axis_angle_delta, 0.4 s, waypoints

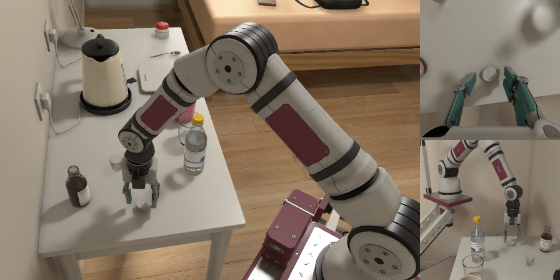R 267 -551 45, -1 0 -100, -57 82 0, 56. Camera 753 -117 917, -64 -33 -70, -53 84 9

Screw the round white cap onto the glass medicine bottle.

position: 0.1 0.1 -2.0; rotation: -0.95 0.00 -0.30 0.1
